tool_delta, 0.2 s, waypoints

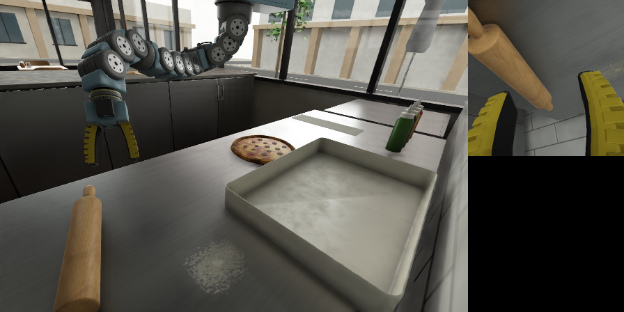R -261 240 424, 22 82 -52, 92 0 39, 64. Base. Camera 1277, 2 45 89, 100 -5 0

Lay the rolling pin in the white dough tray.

R580433482512497478496 B500500500
